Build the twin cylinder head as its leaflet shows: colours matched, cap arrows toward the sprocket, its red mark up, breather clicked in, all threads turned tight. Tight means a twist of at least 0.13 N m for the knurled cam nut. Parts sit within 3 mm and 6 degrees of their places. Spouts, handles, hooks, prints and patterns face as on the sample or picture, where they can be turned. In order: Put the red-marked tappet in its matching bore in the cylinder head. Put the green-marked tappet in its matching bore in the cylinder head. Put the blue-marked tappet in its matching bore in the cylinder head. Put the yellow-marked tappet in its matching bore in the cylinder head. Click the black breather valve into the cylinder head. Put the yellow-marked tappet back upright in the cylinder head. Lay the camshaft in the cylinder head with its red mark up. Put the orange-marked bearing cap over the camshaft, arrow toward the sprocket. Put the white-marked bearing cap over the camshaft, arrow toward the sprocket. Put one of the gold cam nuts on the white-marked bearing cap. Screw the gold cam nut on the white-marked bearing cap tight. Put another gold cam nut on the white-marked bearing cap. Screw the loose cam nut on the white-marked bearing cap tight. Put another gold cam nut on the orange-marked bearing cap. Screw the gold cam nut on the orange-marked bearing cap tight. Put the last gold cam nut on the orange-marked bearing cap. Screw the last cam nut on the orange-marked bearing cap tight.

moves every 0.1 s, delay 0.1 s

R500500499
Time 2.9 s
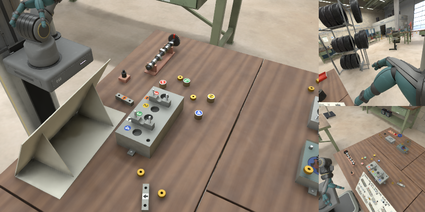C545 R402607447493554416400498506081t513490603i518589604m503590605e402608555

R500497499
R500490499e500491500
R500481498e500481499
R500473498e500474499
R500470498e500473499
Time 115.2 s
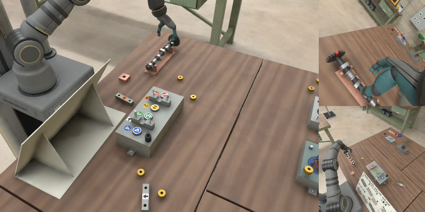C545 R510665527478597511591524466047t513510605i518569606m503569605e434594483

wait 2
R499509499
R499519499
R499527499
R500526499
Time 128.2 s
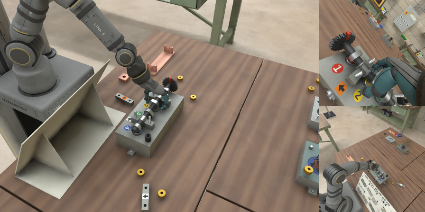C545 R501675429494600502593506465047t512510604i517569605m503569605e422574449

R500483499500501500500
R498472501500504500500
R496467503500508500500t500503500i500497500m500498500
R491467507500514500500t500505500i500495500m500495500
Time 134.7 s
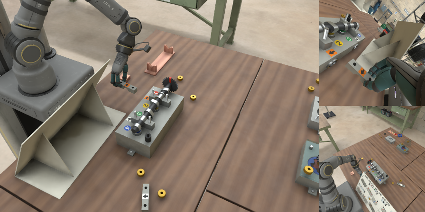C545 R469669455502600500448501415013t513526604i518551605m504552605e417574469

R541459475498496498500
R547469473498495498500
R552484470499495498500
R552498470499496498500
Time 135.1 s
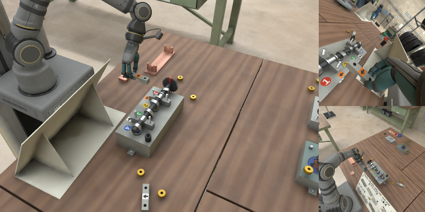C545 R484655447504600498452500412013t513526604i518551605m504552605e422576468

R543511474499497498500
R532518481499497498500e526522505
R517515489
Rt503519493
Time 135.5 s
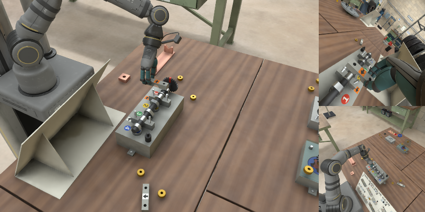C545 R498658439506600497456500410013t513526604i518551605m504552605e432584469

R501502499
hold
hold
R500501499500500501500
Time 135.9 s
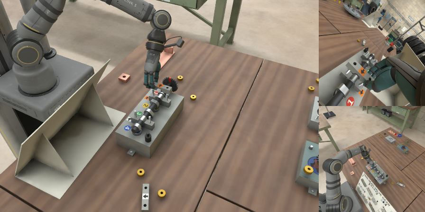C545 R499660438507600497457500410013t514526604i518552605m504552605e432584469

R500502499500501502500
R500504499500501503500
R500505500500501504500
R500506499
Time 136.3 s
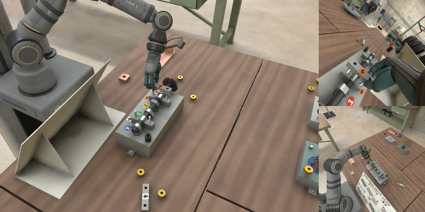C545 R499661439503600497456498410013t514526604i518552605m504552605e434586470

R500506499
R499509499
R499510499
R499513499
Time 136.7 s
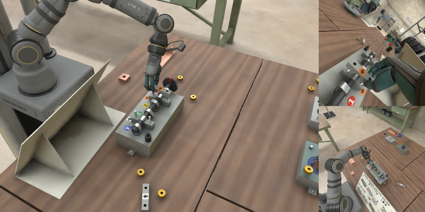C545 R499664438502600497456498410013t514526604i518552605m504552605e435587470

R500514499
R500513499
R500511499
hold
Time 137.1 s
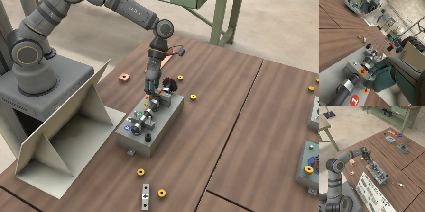C545 R499669438502600497456498410013t514526604i518552605m504552605e436589470

R500503499
hold
hold
Ri498487495
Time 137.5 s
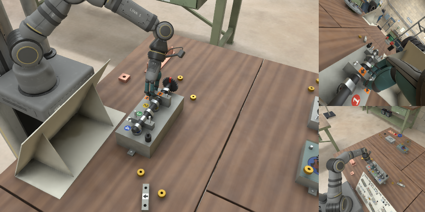C545 R499669438502600497456498410013t514526604i518552605m504552605e437589470

Rt501514496i499490497m500494498
Rt500505499i500497499m500498499
Rt500499500i501500500m500501500
Rt500499500i501501500m500502500
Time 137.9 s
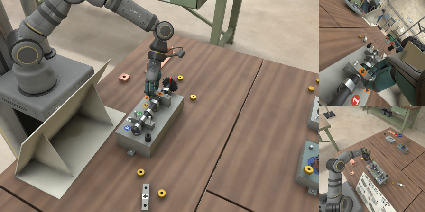C545 R499669438502600497456498410015t514525605i518553606m504552605e437589470

Rt500499500i500502500m500502500
Rt500498500i500502500m500502500
Rt500495500i500505500m500505500
hold
Rt499498500i499503500
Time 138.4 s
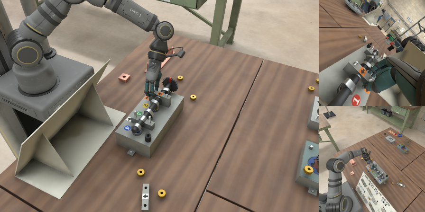C545 R499669438502600497456498410025t514520605i519558606m504558605e437589470

hold
hold
hold
R499492499t500497500i500504500m500504500
R499482499
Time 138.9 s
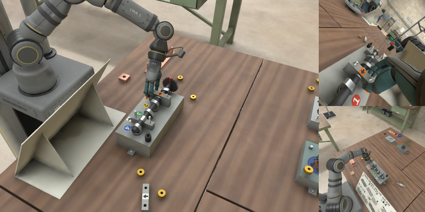C545 R499668438502600497456498410029t513519605i518560606m504561605e436589470

R499464496501495500500t500497500
R499449492501490500500
R499438486501484500500
R499435481500482500500
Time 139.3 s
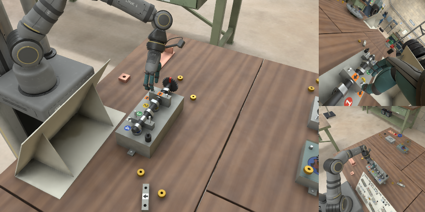C545 R499654437502600498464499407033t513517605i518562606m504563605e430582468

R499435477500480500500
R498436473500479501500
R498439467500478501500
R498442462500477500500
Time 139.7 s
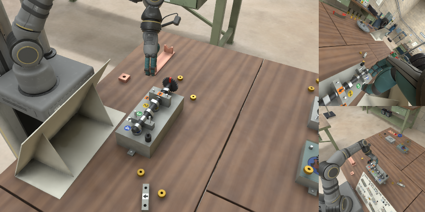C545 R498632428502600499488499401033t513517605i518562606m504563606e420574461

R498447457500477500500
R497452452500477500500
R497459447500477500500
R498466443500476500500
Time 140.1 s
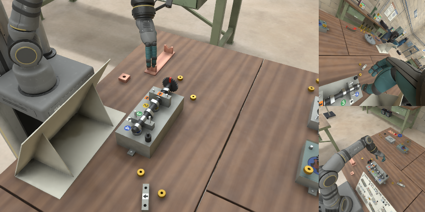C545 R498615413503600500516499401033t513517605i518562606m504563606e413569454

R498476440500476500500
R497486438499476500500
R497496436499476500500
R497506436499476500500
